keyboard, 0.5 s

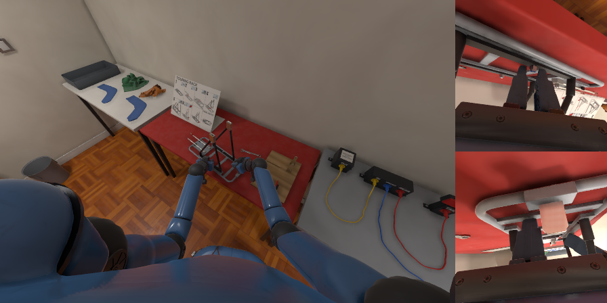R 39 780 514, -52 71 48, -68 0 -73, 0. L -108 770 536, 16 67 72, -97 0 22, 16. Base. Camera 805, 0 78 62, 100 0 0

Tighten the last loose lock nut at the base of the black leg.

L> r1 q3 x16
